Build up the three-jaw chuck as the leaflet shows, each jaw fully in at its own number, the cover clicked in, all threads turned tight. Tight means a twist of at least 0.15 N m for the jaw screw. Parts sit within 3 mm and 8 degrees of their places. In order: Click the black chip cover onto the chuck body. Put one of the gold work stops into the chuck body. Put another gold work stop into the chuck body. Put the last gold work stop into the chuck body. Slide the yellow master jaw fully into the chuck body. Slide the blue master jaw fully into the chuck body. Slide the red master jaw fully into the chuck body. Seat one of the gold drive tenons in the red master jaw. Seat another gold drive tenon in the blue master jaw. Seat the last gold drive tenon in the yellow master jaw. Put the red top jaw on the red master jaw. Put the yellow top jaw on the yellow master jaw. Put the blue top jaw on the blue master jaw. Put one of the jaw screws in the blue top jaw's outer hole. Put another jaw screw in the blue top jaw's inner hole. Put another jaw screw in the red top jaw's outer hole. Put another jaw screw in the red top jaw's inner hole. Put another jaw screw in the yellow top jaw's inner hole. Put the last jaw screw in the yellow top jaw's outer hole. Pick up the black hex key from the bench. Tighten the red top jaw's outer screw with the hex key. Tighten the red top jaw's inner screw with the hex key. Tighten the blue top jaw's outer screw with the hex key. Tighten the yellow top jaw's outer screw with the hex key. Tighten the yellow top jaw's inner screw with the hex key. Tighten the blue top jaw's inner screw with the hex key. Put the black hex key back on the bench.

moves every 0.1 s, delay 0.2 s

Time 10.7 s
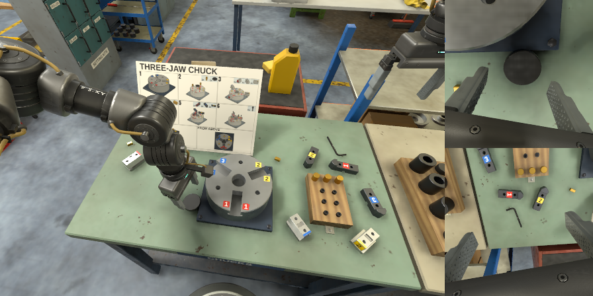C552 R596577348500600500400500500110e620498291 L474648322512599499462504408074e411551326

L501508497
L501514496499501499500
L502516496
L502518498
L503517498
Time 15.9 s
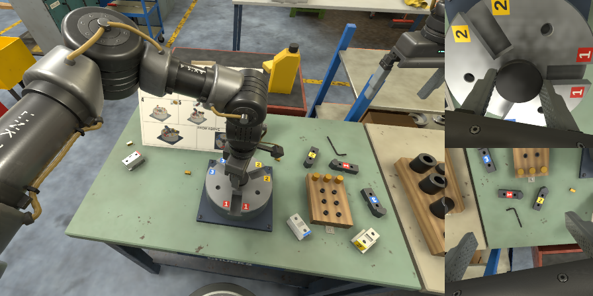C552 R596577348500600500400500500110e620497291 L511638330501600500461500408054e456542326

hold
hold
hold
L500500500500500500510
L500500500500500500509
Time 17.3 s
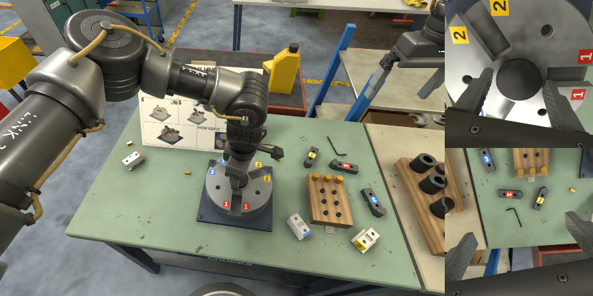C552 R596577348500600500400500500110e620497291 L511638330501600500461500408063e456542326

hold
L499500500500500500460
L500500500500500500460
L500500500500500500460
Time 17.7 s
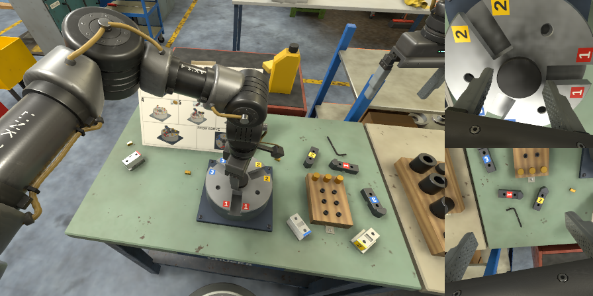C552 R596577348500600500400500500110e620497291 L511637330501600500461500408063e456542326

L500500499500500500465
hold
hold
hold
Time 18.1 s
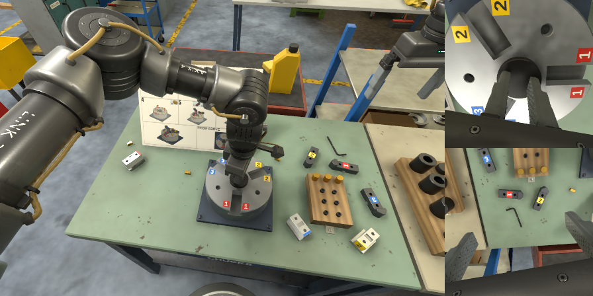C552 R596577348500600500400500500110e620497291 L511637330500600500461500408022e456542326

hold
L500501500
L500505500
L500508500
L500509500
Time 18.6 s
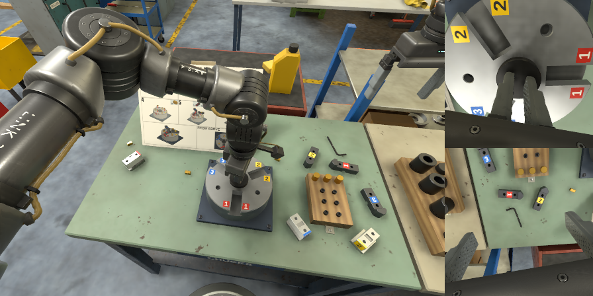C552 R596577348500600500400500500110e620497291 L511638330500600500461500408014e456542326

L499513500
L499516500
L500517500
hold
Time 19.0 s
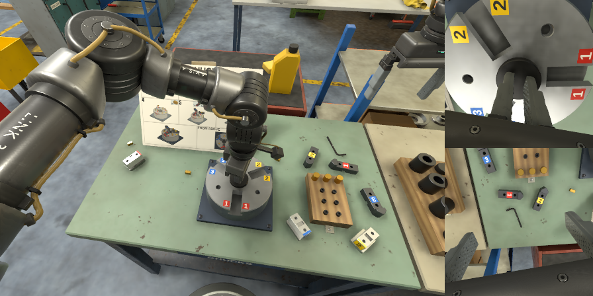C552 R596577348500600500400500500110e620498292 L511639331501600501461501408013e456543327

hold
hold
R498508503500497500460 L500512500
R495516501500494500460 L499506500
R492527499499490500460 L494497501499498500500
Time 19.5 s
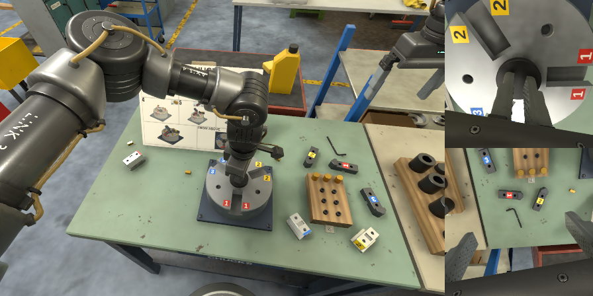C552 R596577348500600500400500500110e620498292 L511638331500600501461501408013e456543327

R489534498499487500460 L486489501500496500500
R485543495500483500462 L471484502500491500500
R481549493501479500500e507529516 L457486502500486500500
R479554492500478500500e508537519 L448489503500483500500
